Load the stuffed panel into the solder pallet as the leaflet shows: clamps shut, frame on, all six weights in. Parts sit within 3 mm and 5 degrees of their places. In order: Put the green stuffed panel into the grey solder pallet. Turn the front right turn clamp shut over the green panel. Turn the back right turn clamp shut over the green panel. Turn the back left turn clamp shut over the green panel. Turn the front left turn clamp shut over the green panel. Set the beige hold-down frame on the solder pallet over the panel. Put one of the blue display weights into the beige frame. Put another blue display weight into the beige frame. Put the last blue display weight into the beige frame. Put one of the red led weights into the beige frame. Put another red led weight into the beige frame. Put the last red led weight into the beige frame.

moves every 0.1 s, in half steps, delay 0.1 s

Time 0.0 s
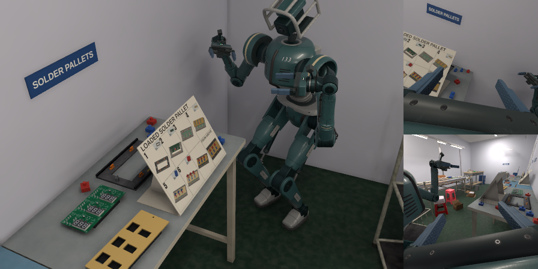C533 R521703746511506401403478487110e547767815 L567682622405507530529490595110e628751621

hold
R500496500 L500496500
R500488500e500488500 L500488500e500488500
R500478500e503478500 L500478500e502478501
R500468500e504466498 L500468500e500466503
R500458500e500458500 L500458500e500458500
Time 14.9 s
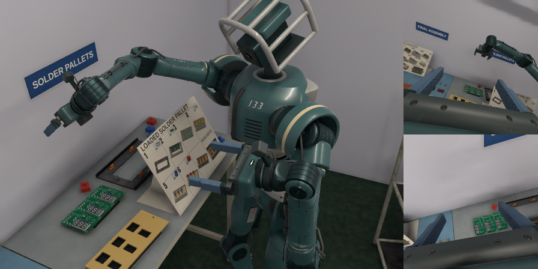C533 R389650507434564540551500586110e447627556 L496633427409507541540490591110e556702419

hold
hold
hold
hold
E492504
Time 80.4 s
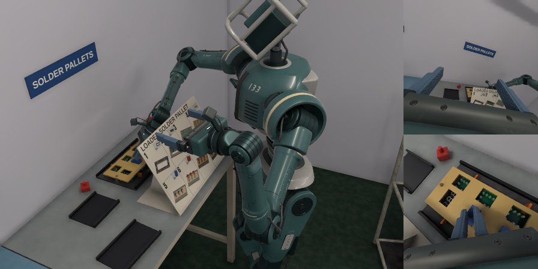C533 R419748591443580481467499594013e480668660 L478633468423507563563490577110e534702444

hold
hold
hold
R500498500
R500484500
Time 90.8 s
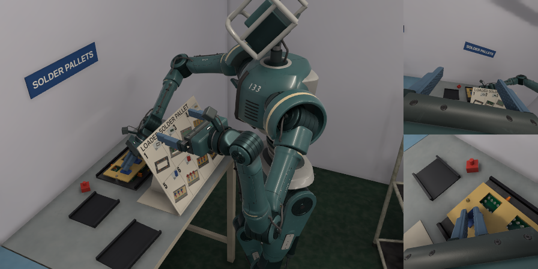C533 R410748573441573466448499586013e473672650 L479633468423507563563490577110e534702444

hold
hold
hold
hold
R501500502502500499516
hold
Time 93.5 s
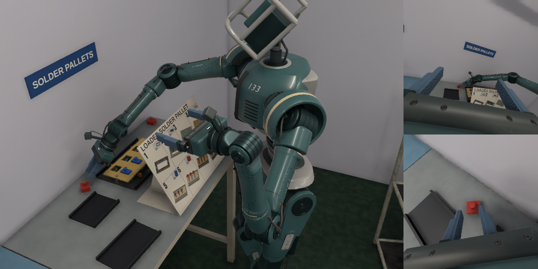C533 R378743560440575471455499589033e461670621 L478633468423507563563490577110e534702444

R469538486502518499500
R472534489500514500500
R480522493500508500500
R489514498
hold
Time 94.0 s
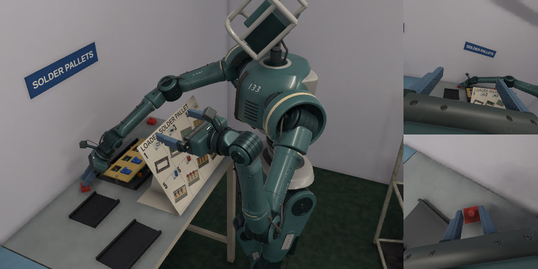C533 R371750558437575479466499594033e462678607 L478633468423507563563490577110e534702444

R497502499
hold
R500500500500500500467
hold
hold
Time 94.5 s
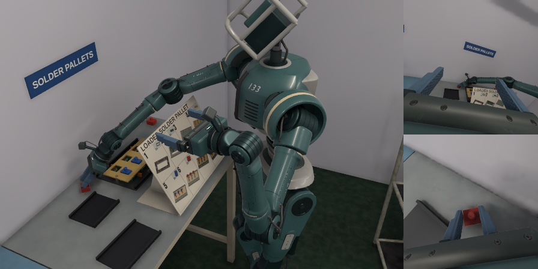C533 R370751558437575479466499594033e463679605 L478633468423507563563490577110e534702444

hold
hold
hold
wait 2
R500480500500502500500
R503460503500508500500
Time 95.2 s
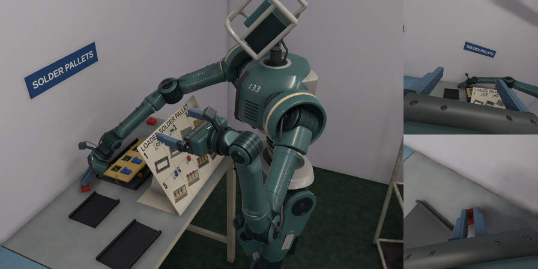C533 R370751558437575479466498594013e463679605 L478633468423507563563490577110e534702444

R520452518502522499500
R537458535502536499500e491464555
R550462547500546500500
R568470559500554500500
R583478571500560500500
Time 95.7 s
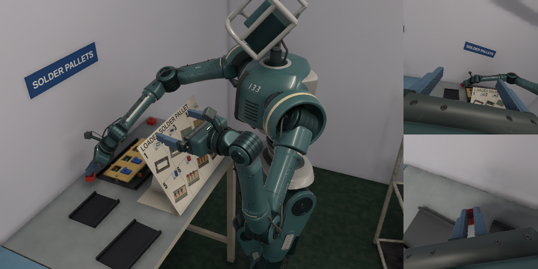C533 R376742563434575492485498599013e461670617 L478633468423507563563490577110e534702444

R586492572500560500500
R574504563500554500500
R553516544502542499500
R532518526502530499500
R515512511501518497500
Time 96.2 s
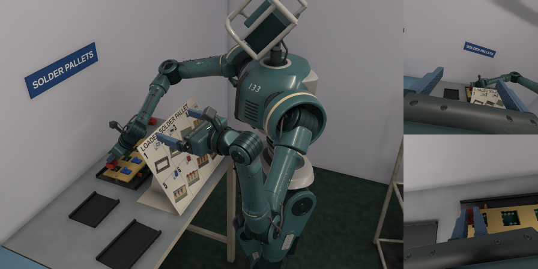C533 R396739580437573525537500593013e462669627 L478633468423507563563490577110e534702444

R506506504
R501502502500502500500
hold
R500500500
hold
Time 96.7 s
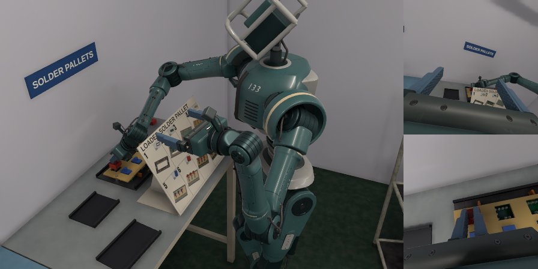C533 R398741582440574531545499590013e462670626 L478633468423507563563490577110e534702444

hold
R500506500
R498510501500502500500
R498512501
R500512500
R502512499
R502512499
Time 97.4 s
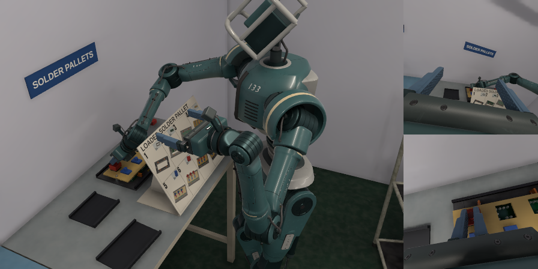C533 R398743582440574531545499589013e462672625 L478633468423507563563490577110e534702444

R500510500
R500512500
R500512500
R500510500
R500510500
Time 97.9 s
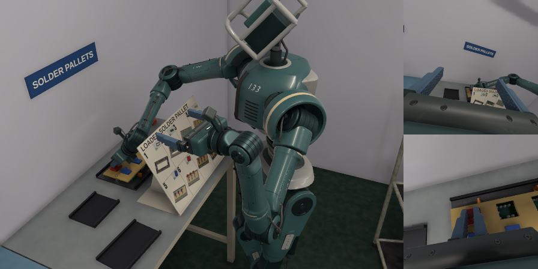C533 R398747582440574531545499589013e463674624 L478633468423507563563490577110e534702444

R500510500
R500512500
R500500500
hold
hold
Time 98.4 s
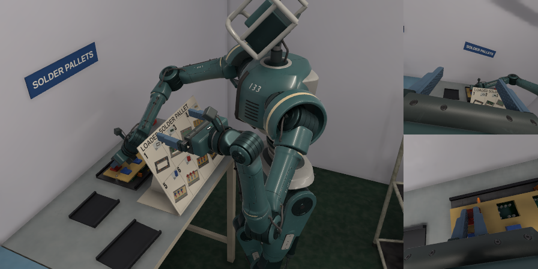C533 R398747582439573531545499589013e463674624 L479633468423507563563490577110e534702444

hold
hold
hold
R500500500500500500516
hold
hold
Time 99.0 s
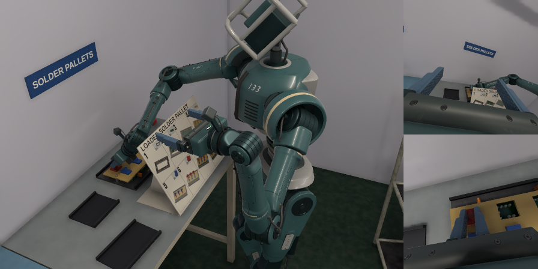C533 R398747582440574531545499589020e463674624 L478633468423507563563490577110e534702444

hold
R500494500
R500474500499498498500
R513456510499494496504
R540450536498488494500
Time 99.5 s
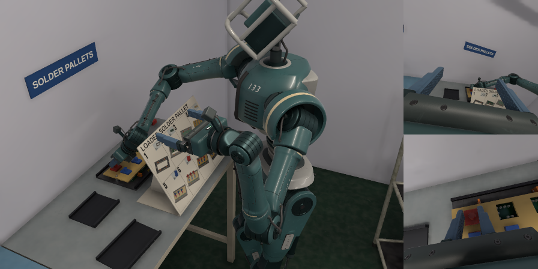C533 R398744582440574530544499590029e463673625 L478633468423507563563490577110e534702444

R563458561497482493500
R570468580496482491500
R571480588496482491500
R569488593497484493500
R566492597497486493500
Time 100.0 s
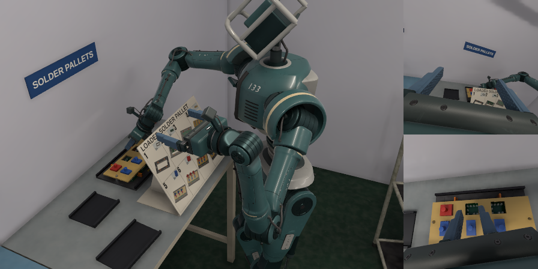C533 R413736598442579520532499595033e472664651 L478633468423507563563490577110e534702444

R562494598499486492500
R560498599499486492500
R560500599499486492500
R564500599499486492500
R569502595499486492500
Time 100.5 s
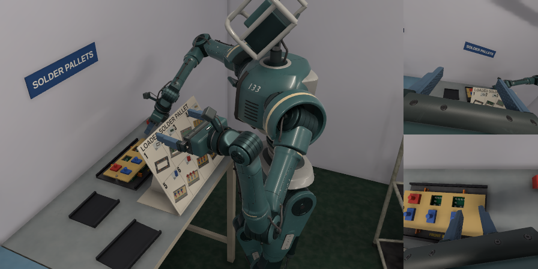C533 R431735623446584511519499598033e497660676 L478633468423507563563490577110e534702444

R577504588499486492500
R587506575499484492500
R598508558500484494500e628486521
R609512537500484494500e621486507
R611516515501486491500e603484499
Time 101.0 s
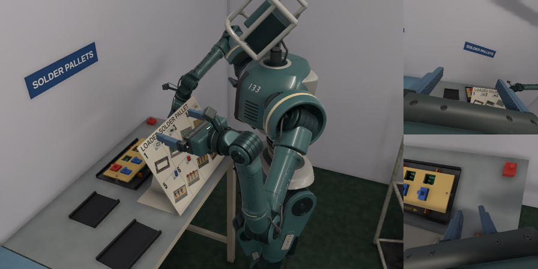C533 R456737645452588501503500600033e531655687 L478633468423507563563490577110e534702444

R606518495501486491500
R593520485501486491500
R568520482500488494500
R544518485500492496500
R521512494500496496500
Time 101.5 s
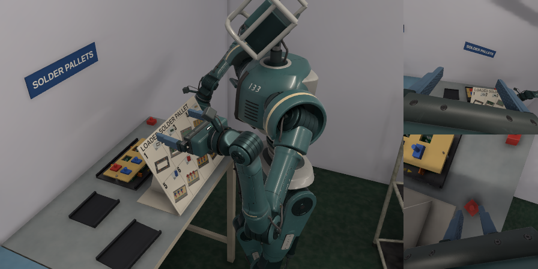C533 R480742643458591496491500600033e550650686 L479633468423507563563490577110e534702444

R508506499501498497500
hold
hold
R487518501500504500500
R479536502500508500500
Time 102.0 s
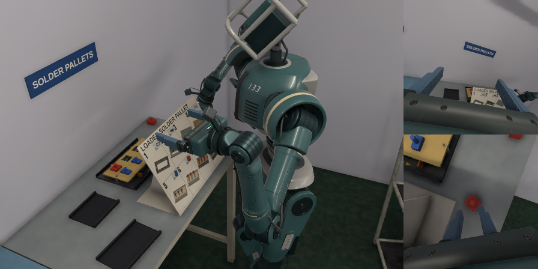C533 R482743643459591496490500599033e550649686 L478633468423507563563490577110e534702444

R475542503499510498500
R480538504499508498500e444510505
R486528501500504500500e451504502
R493518498e468502500
R496508500
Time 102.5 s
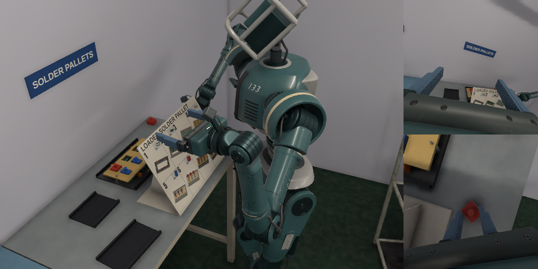C533 R476753643460591499496500600033e537654687 L478633468423507563563490577110e534702444

hold
hold
R500500500500500500467
hold
hold
hold
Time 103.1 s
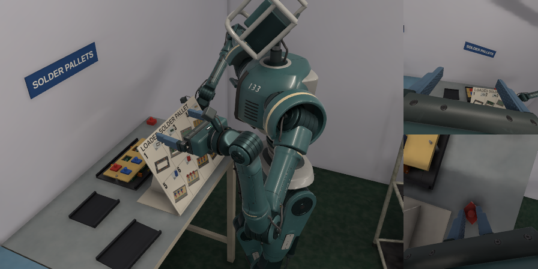C533 R476753643459591499496500600019e535654687 L478633468423507563563490577110e534702444

hold
hold
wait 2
R500482500
R494462507500498500500
R469456529500494500500
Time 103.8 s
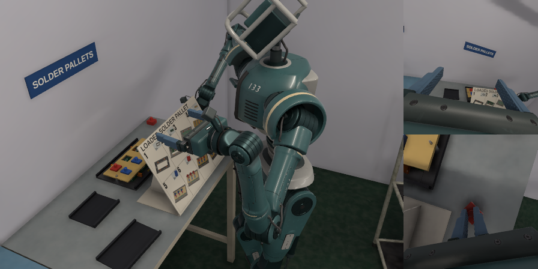C533 R476752643460591499496500600013e536653687 L478633468423507563563490577110e534702444

R437458548500488500500
R412460543500486500500
R400462520501484502500
R399468488501484502500
R401474461498484501500
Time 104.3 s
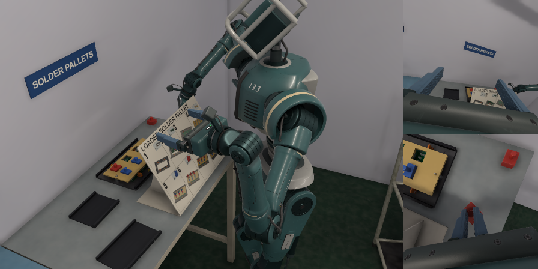C533 R459741652460592494486500599013e534649687 L478633468423507563563490577110e534702444

R409480437498484501500
R416486423501486502500
R424492414501486502500
R429494412500486500500
R432498408500486500500e410526462
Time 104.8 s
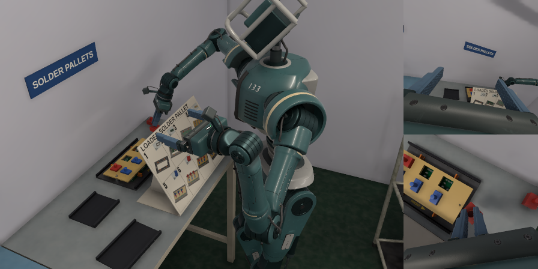C533 R437736638461591489473500596013e512657683 L478633468423507563563490577110e534702444

R436502407500486500500e411522453
R438504406501486502500e412520444
R440510405500486500500
R442514413500486500500
R449518425498486501500
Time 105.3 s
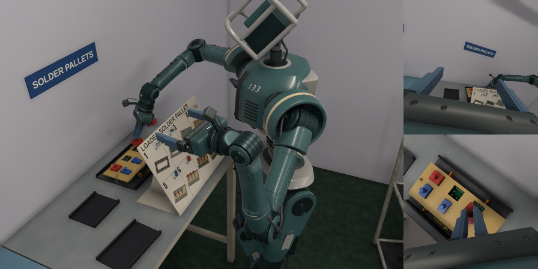C533 R417737611463592484460499591013e488664669 L478633468423507563563490577110e534702444

R462522446499488503500
R475522464499490503500
R487516484500492500500
R496508495
R500502500
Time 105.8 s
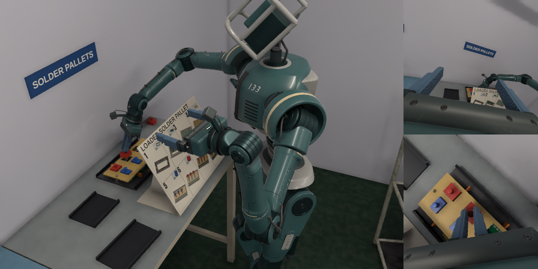C533 R408742598465591480450499587013e478668658 L478633468423507563563490577110e534702444

hold
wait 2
R501502502
R503506501
R504510500
R502512499
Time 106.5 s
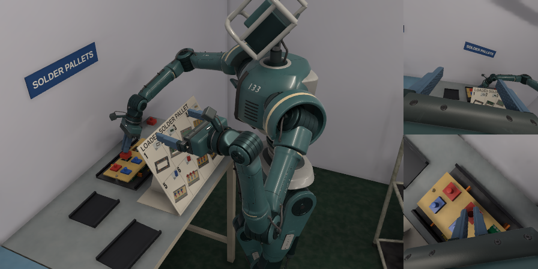C533 R408743598465592480450499586013e478669658 L478633468423507563563490577110e534702444

R500512500
R500510500
R500510500
R500512500
R500512500
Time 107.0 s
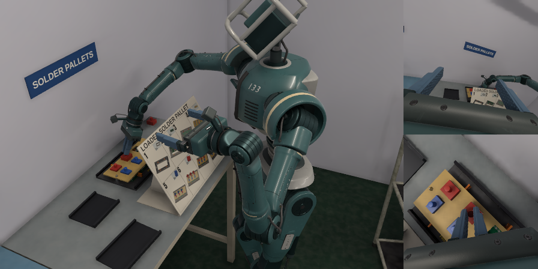C533 R408746598465591480450499586013e478670658 L478633468423507563563490577110e534702444

R500512500
R500510500
R500510500
R501514502
R500500500
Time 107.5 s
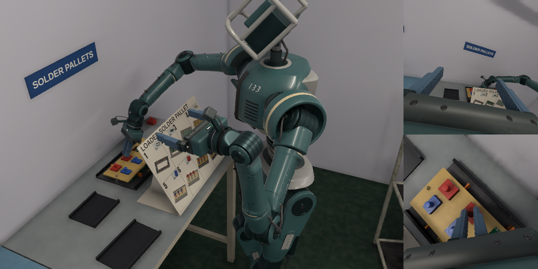C533 R408748598464591480450499586013e478671657 L479633468423507563563490577110e534702444

hold
hold
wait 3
R500500500500500500516
R501500502
hold
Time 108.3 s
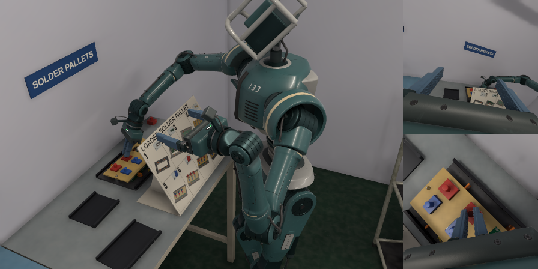C533 R408748598465591480450499586013e478671657 L478633468423507563563490577110e534702444

hold
hold
hold
hold
hold
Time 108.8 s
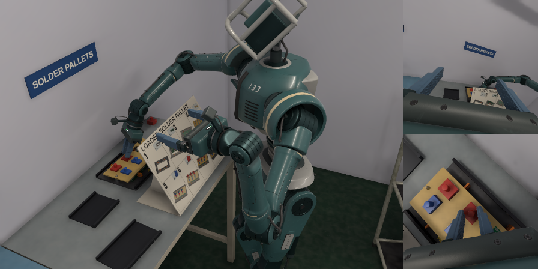C533 R408748598465591480450499586026e478671657 L478633468423507563563490577110e534702444

R500496500
R500480500500502500500
R500466504499508503504
R502468523498528505500
R509482546497548508500
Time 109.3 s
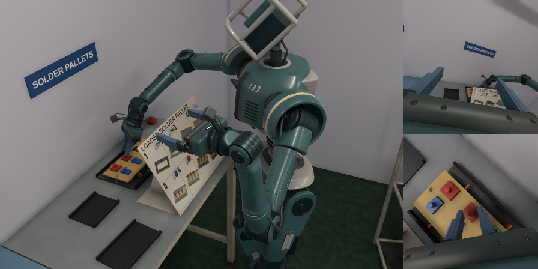C533 R408744598463591481452499588030e478670659 L478633468423507563563490577110e534702444

R514492570496560512500
R519498587499562513500
R523500598499562513500
R525502604501562513500
R528504611502562512500
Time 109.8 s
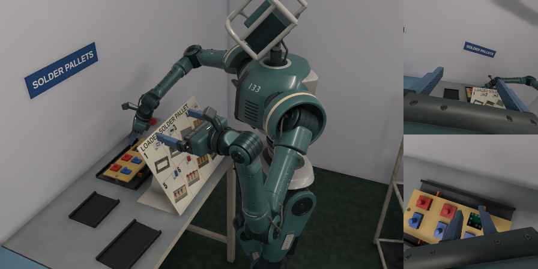C533 R412742617449586501500499600033e488669668 L478633468423507563563490577110e534702444

R528506611502562512500
R532506614504562511500
R534506615506562510500
R533506614508562510500
R535506611508562510500
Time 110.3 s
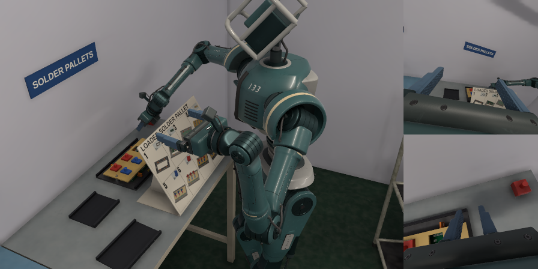C533 R420743644448580530549499587033e498667675 L478633468423507563563490577110e534702444

R533504601510556509500
R530504587509550507500
R522502567508538503500
R515500544505526502500
R509500522503516501500
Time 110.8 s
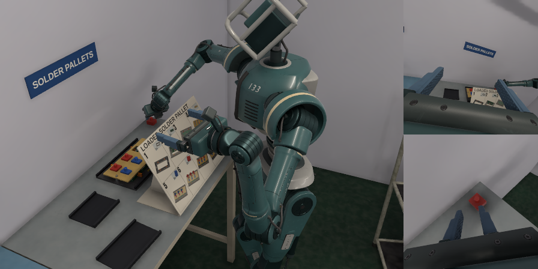C533 R429744672465572560587500550033e500667677 L478633468423507563563490577110e534702444

R504500509
R501500502
hold
hold
R492514514e492496497
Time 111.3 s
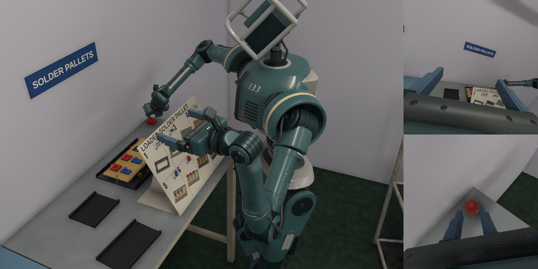C533 R430744675469571563590500544033e500667677 L478633468423507563563490577110e534702444

R487528527e489502494
R484532532
R486532529502500499500
R489522521
R494514513
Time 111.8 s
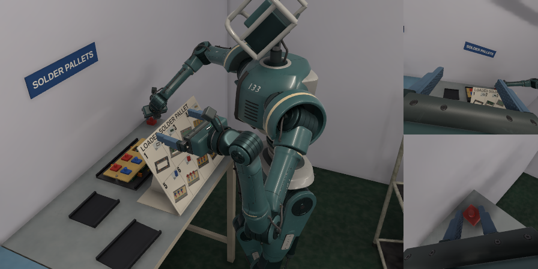C533 R427750681470571564590499544033e498668675 L478633468423507563563490577110e534702444

hold
hold
hold
R500500500500500500467
hold
hold
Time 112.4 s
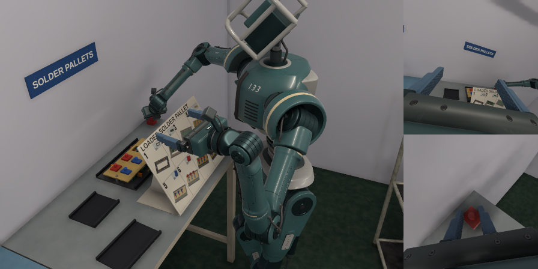C533 R427751682469571564590499544027e498669675 L478633468423507563563490577110e534702444

hold
hold
hold
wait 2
R500482500
R499464498500496500500
